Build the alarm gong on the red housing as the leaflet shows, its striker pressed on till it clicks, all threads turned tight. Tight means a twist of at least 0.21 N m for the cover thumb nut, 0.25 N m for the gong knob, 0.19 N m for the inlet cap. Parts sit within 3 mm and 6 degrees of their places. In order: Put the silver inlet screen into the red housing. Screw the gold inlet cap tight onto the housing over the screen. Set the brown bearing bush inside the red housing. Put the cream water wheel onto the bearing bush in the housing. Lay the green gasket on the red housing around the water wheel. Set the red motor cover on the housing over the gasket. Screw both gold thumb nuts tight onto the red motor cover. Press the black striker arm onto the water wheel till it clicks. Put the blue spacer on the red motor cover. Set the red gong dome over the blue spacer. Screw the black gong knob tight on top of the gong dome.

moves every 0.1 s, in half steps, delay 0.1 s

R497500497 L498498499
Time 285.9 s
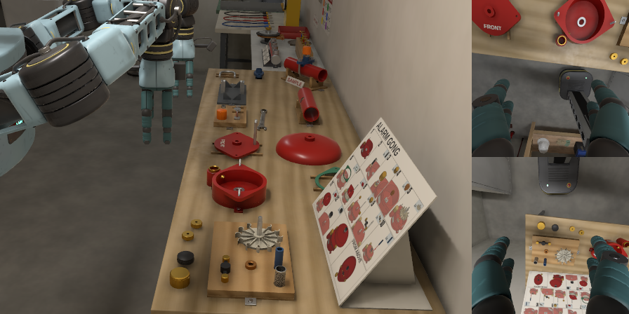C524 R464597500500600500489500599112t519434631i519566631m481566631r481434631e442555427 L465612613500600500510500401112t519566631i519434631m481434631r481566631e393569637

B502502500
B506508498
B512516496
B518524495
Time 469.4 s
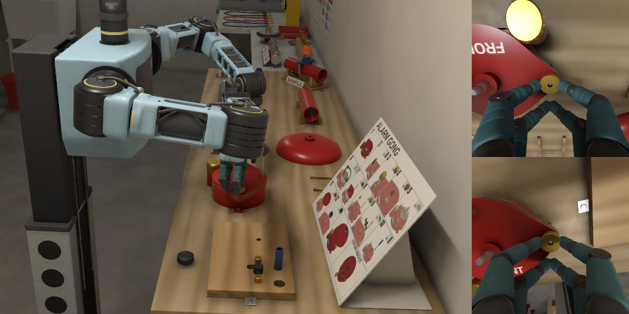C524 R502664566500600500478500403019t518483629i519518630m481504630r481496630e504596491 L512664611500600499506501600019t519517630i519482630m481495630r481504631e472589673

R511494515500640500500e499510519 L489498476502626501500
R515494514500654500500e499508519 L485496477501640502500
R518494511499658498500 L480496481501644502500
R521496506499660498500 L476496484500646500500e508492498
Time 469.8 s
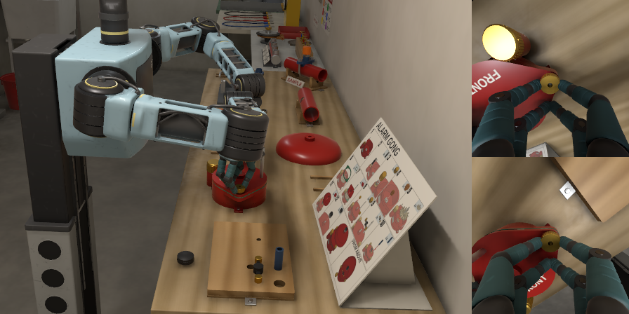C524 R503664569499600500423499436019t518483629i519518631m481504630r481496630e504597493 L511664608500600500560500580019t519517630i519482630m481495630r481504631e474589672

R523496501499660498500 L476498489500646500500e502492501
R522496496499662498500 L473496494502646499500e499492502
R522494489499662498500 L475496499502646499500e495494506
R518494484499662498500e500506494 L474496504502646499500e490494507
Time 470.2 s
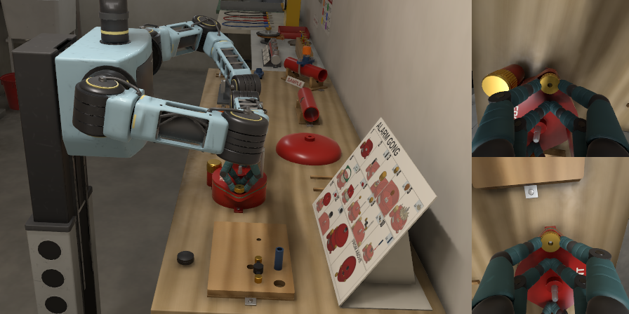C524 R507664570499600500402499519019t518483629i519518630m481504630r481496630e503600494 L508664606500600500599500512019t519517629i519482630m481495630r481504631e474588672

R515496481500660500500e497514484 L478496509500646500500e484494509
R512496478500660500500 L481496512500640500500e481496512
R507496475500660500500 L485496513500624500500e481498512
R501496475498654501500 L489496514499608498500e483498507
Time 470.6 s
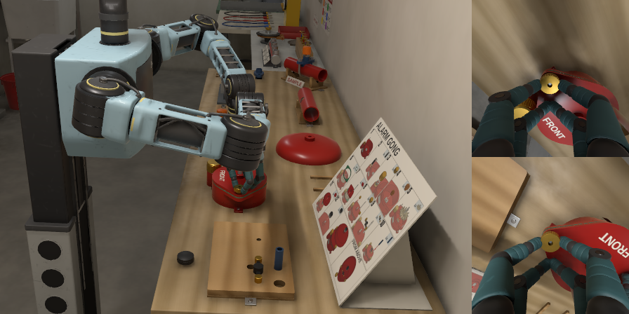C524 R511664567500600500453499589019t518483629i519518630m481504630r481496630e503602491 L504664607499600500577501437019t519516629i519482630m481495630r481504631e472587673

R497496478498634501500 L491496513499596498500
R494496481500614500500 L495496512499582498500
R493494483500598500500 L498496507501556498500
R492496486500584500500
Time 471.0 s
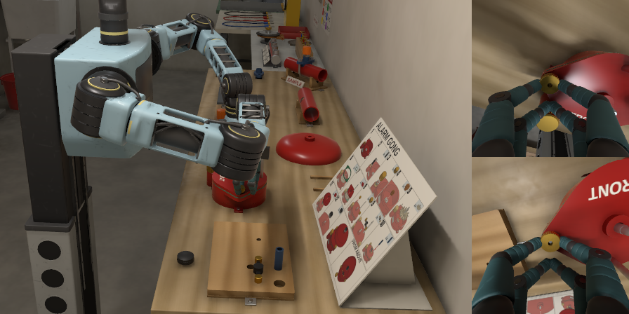C524 R511664564500600500529500596019t518483630i519518630m481504630r481496630e502605488 L502664609499600500531500405019t519516629i519482630m481495630r481504631e469587675

R493496492500556500500
hold
hold
R499496498501504502500
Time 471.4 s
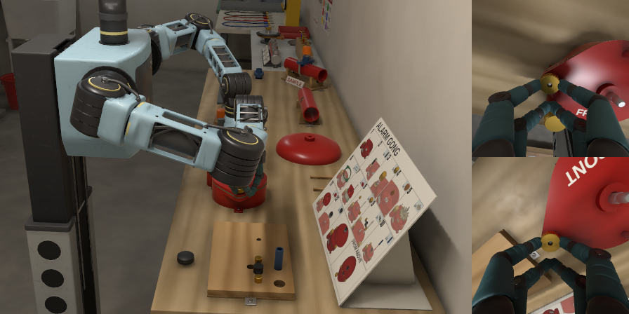C524 R510664562501600500561499579019t518483630i519518630m481504630r481496630e501607486 L502664610500600500518500402019t519516629i519482630m481495630r481504631e469587675

hold
L502496499499500498500
R497494497500520500500 L501496504500526500500
R494494493500546500500 L501496510500562500500
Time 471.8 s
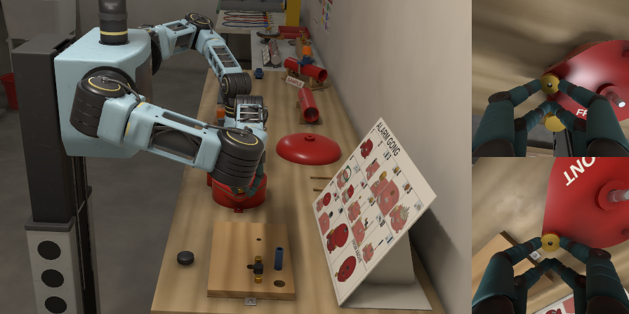C524 R510664562500600500563500578019t518483630i519518630m481504630r481496630e501607486 L502664610500600500518500402019t519516629i519482630m481495630r481504631e469587675

R489496491500572500500t501532481i500453460 L502496514500592500500t500469481i500547462
R486496489501584502500e495510491 L505496515499608498500
R485496492501590502500e496510493 L507496515499608498500
R485494492501590502500 L508496514499602498500
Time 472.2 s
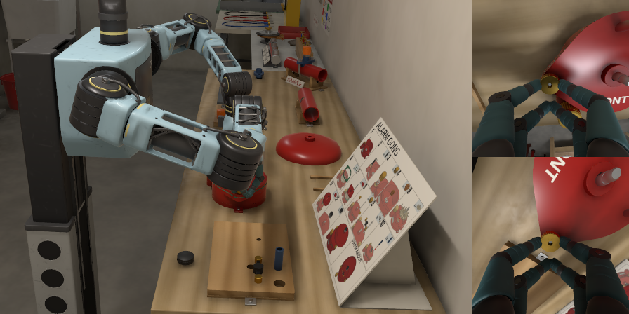C524 R509664561501600500584500555019t519483630i519518630m481504630r481496630e501608485 L502664612499600500478500402018t519516629i519482630m481495630r481504631e467587676

R484494494500590500500 L510496512499596498500
R484496496500588500500 L511496509500590500500e496492501
R487496498500568500500 L508496506500570500500
R491496498502542499500 L505496503500542500500
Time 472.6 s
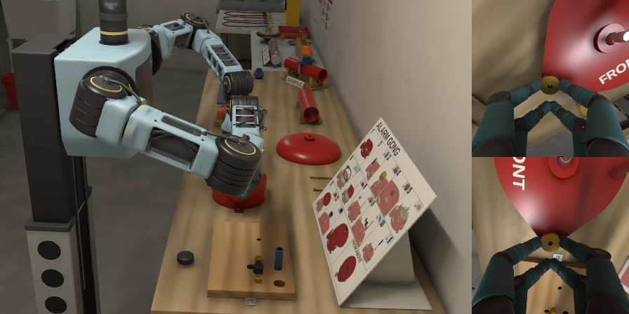C524 R507664561500600499600500509018t519483630i519518630m481504630r481496630e500610484 L503664614500600500430500428018t520517629i519482630m481495630r481504631e465587677

R495496497
hold
hold
L501496498499502498500
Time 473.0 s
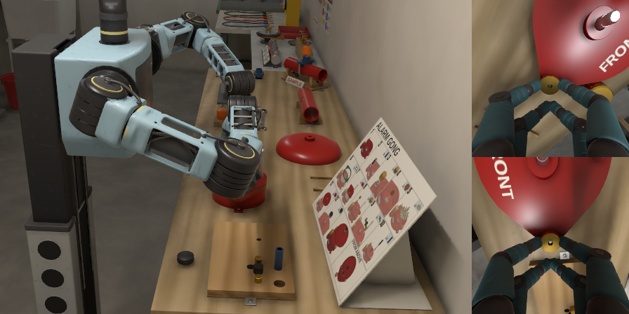C524 R506664561500600500600500491018t519483629i519518630m481504630r481496630e499612484 L504664615499600500419500442018t520517629i519482630m481495630r481504631e466587677

hold
R498496499501508502500 L501496498499506498500
R493496498501528502500 L504496499500522500500
R491496498500548500500 L506496500500540500500
R488496502500564500500 L507496502500552500500
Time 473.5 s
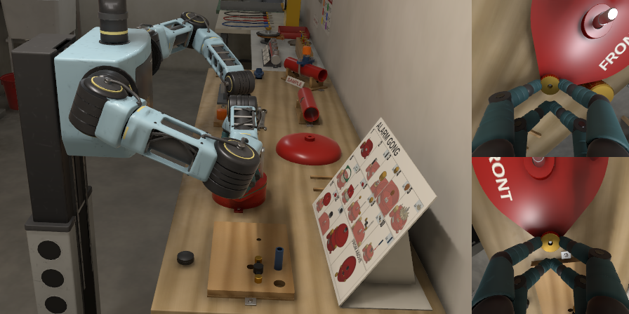C524 R505664561500600500599500484018t519483629i519518630m481504630r481496630e499612484 L504664615500600500415500447018t520517629i519482630m481495630r481504631e466587677

R488496502500564500500 L507496502499552498500
R492496500502546499500 L504496501499538498500
Li501547462
Lt498468481i501547461
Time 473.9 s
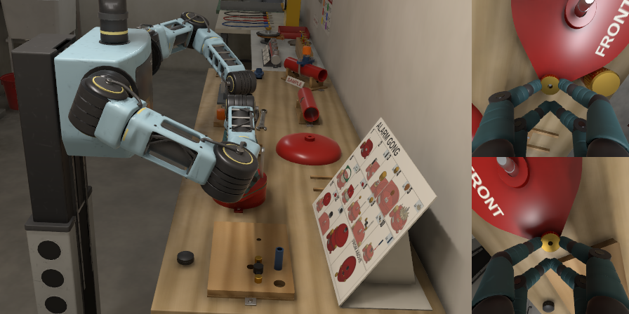C524 R504664561500600500590500456019t518483630i519518630m481504630r481496630e498614485 L505664615500600500405500469018t520517629i519482630m481495630r481504631e465587677

Li501547461
Li501547461
Rt501529484i500455464m500460462r500540463 Lt498471484i501544467m500542461r500458461
Rt500514495i500476489m500478487r500521487 Lt499486494i501524489m500523486r500477486
Rt500499500i500501500m500501500r500499500 Lt500501500i500499500m500499500r500501500
Rt500498500i500503500m500503500r500497500 Lt500502500i500497500m500497500r500503500
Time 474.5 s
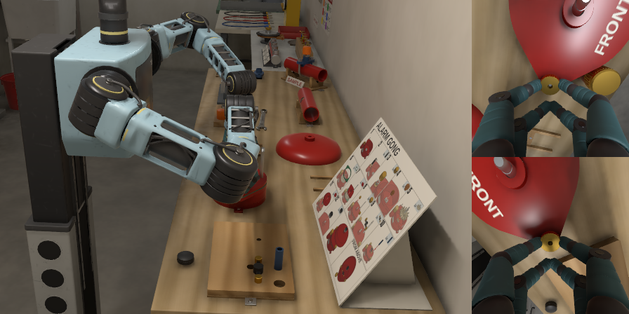C524 R504664561500600500589500454019t518482630i519518631m481505630r481495630e498615485 L505664615500600500404500471019t520517630i519482630m481495631r481504631e465587677

Rt500496500i500504500m500504500r500496500 Lt500504500i500495500m500496500r500504500
Rt501487500i500513500m500520500r500480500 L499498498t499513501i500487501m500480500r500519500
Rt501472500i500525500m500532500r500468501 Lt499516501i500486501m500479500r500522500
Rt501466501i500533500m500541500r500459501 Lt499509501i500492501m500482500
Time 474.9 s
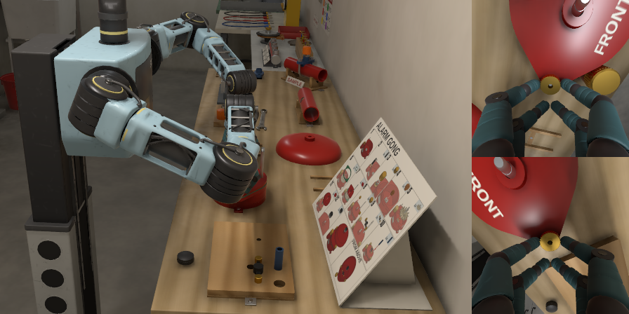C524 R504664561500600500588500453031t518476630i519524631m481512631r481488630e498614485 L505664615500600500404500471032t520524630i519476631m481488631r481511631e465587677

Ri500526500m500534500r500467500 Lt499500500i500499500
Rt500490500i500515499r500479499 Li500502500
Lr500502500
hold
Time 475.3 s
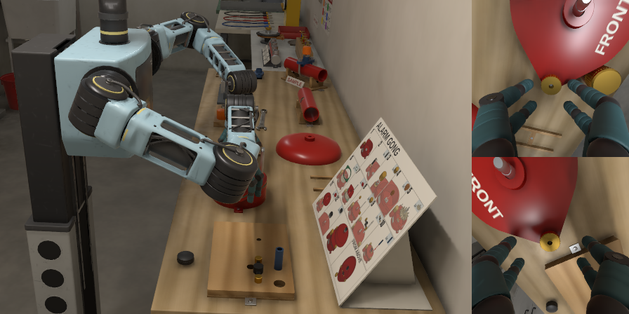C524 R504664561500600500588500453094t519444631i519554631m481552632r481449632e498615485 L506664615500600500404500472046t519531631i519469631m481471631r481529631e465587677

R498498499r500498500
R498488499 L498488499
R497476497 L498476499
R497466478500482500500 L509458510500498500500
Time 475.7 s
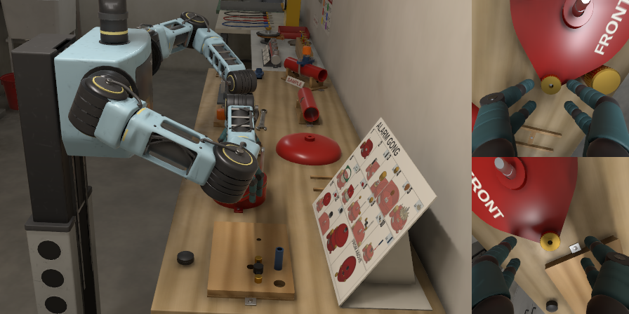C524 R504663561500600500588500453096t519444631i519556631m481556631r481444631e498614485 L506663615500600500404500472045t519531631i519469631m481470631r481530631e465587677

R498466451500458500500 L525444526500492500500
R499478408500422500500e489466409 L554450555501486502500
R501494370500390500500 L581464582500478500500
R501506343498368501500 L602482603500474500500
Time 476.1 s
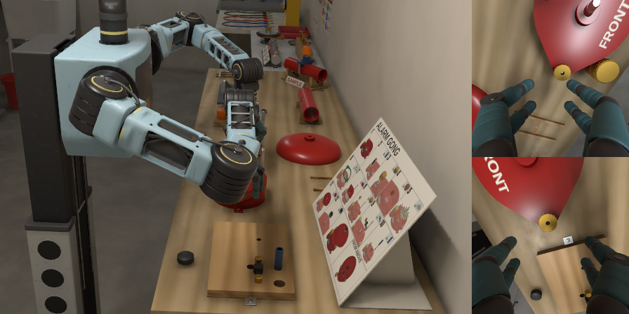C524 R504658553500600501597500478096t519444631i519556631m481556631r481444631e498611479 L511656621500600500406500467045t519531631i519469631m481470631r481530631e463585678

R499512331498356501500 L614492614502470499500e515490493
R500514329498352501500 L617496619502470499500e533488486
R498514327498350501500 L618498621502470499500e544488480
R499514329498352501500 L618498621501470498500e556488472
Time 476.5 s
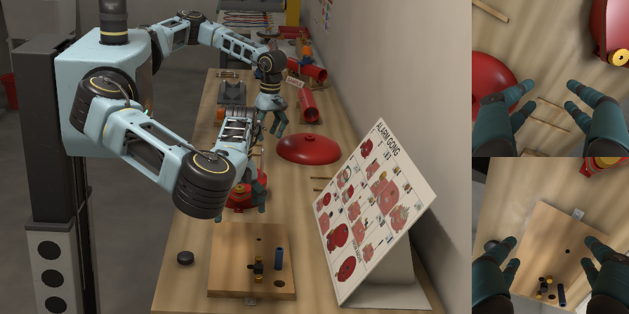C524 R504660526500600501585499553096t519444631i519556631m481556631r481444631e488605455 L529654639499600499412499453045t519530631i519469631m481470631r481530631e464584677

R499514331498354501500 L616498622501468498500e565492466
R499514350498370501500 L616498622503468497500e575498457
R498510377498394501500 L616500620503470497500
R498506417498428501500 L600510602503474497500
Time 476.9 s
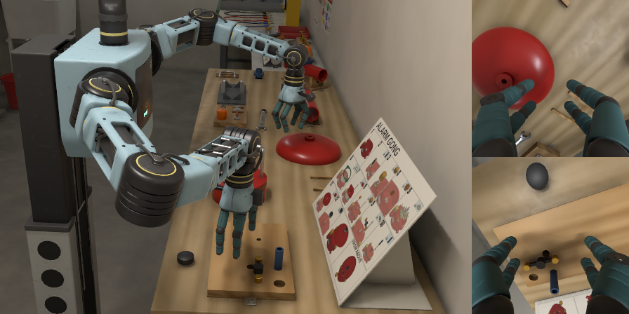C524 R504663501500600501523499597096t519444631i519556631m481556631r481444631e468599436 L548654658499600499422498438045t519530631i519470631m481470631r481530631e473583672

R499504454 L576520579503480497500
L548520548
L523514527
hold
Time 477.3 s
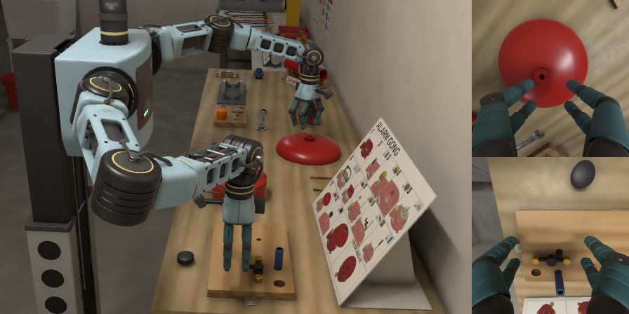C524 R505663493500600500500500600096t519444631i519556631m481556631r481444631e460596432 L561657670499600499429499430045t519530631i519470631m481470631r481530631e485586663

hold
L498500499
hold
hold
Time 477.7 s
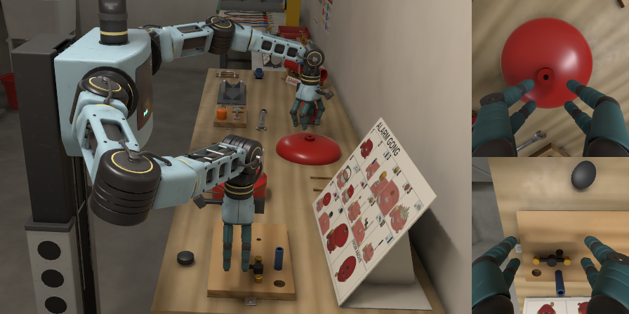C524 R504663493500600500500500600096t519444631i519556631m481556631r481444631e460596432 L561657671500600500429500430045t519530631i519470631m481470631r481530631e486587662

hold
R498500501
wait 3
R519506501
R542510500500502500500
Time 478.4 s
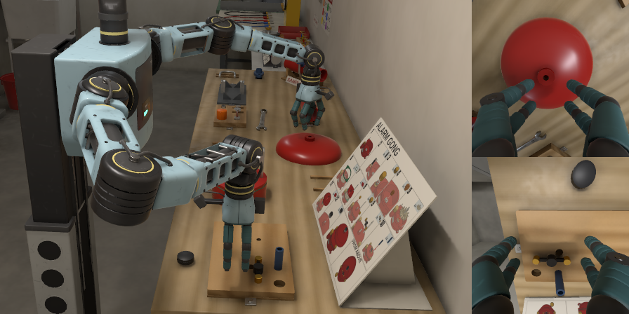C524 R505663493500600500500500600096t519444631i519556631m481556631r481444631e460596432 L561658671500600500429500430045t519530631i519470631m481470631r481530631e486587662

R565516501500504500500
R578522502
R573532501499504498500
R563542500
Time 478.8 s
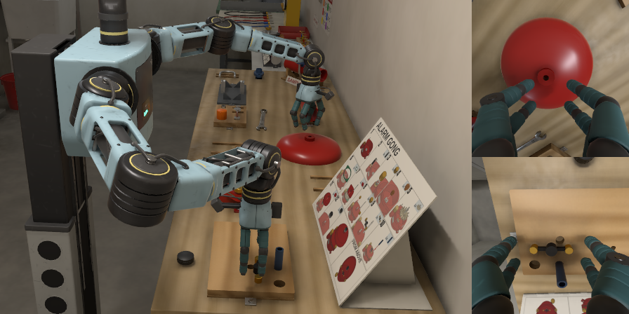C524 R515666493499600500502500600096t519444631i519556631m481556631r481444631e466598435 L561658671500600500429500430045t519530631i519470631m481470631r481530631e486587662

R540546500
R519542501
R504528499
R499514498
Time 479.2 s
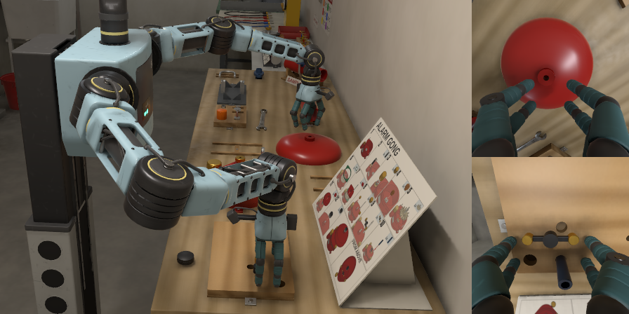C524 R521673493499600500503500600096t519444631i519556631m481556631r481444631e471601438 L561658671500600500429500430045t519530631i519470631m481470631r481530631e486587662

hold
L498498499
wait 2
Rt500511500i500487501m500489500r500511500
hold
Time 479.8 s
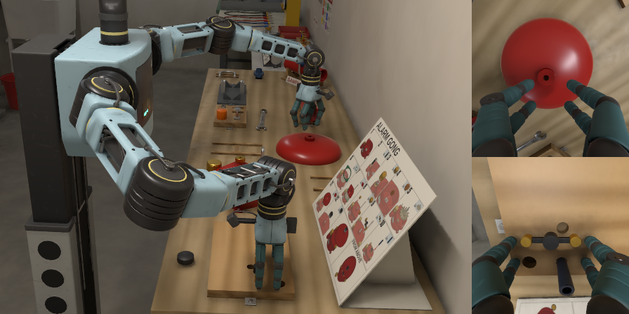C524 R522674493500600500503500600095t519445631i519556631m481556631r481444631e471602438 L561658671500600500429500430045t519530631i519470631m481470631r481530631e486587662

Rt500511500i500488500m500489500r500511500
Rt500502500i500496500m500497500r500504500
Rt500512500i500480500m500484500r500517500
Rt500521499i500465497m500470497r500530497
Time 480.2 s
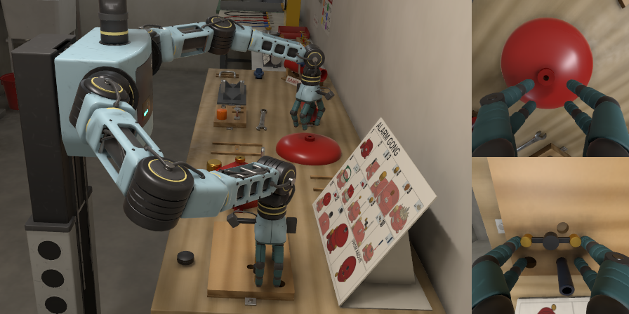C524 R522674493500600500503500600080t519453631i519549631m481545632r481456631e471602438 L561658671500600500429500430045t519530631i519470631m481470631r481530631e486587662

R498492499t500525497i500460494m500467494r500533494
R498480499t500532494i500453488m500473492r500530490
R499456496500502500500t500526496i500463493m500492497r500509496
R500430494t500520498i500471496m500505500r500491502e498470492
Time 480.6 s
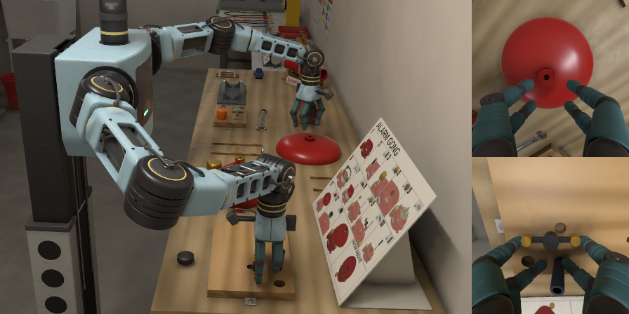C524 R521673494500600500502500600077t519455631i519548631m481524630r481491625e471601438 L561658671500600500429500430045t519530631i519470631m481470631r481530631e486587662

R500402494t500515500i500476499m500513502r500481506
R499374496t500512500i500480499m500515502r500481505
R497354503t500509501i500483500m500505501r500485503
R496340507t500508500i500485500m500502500r500489501
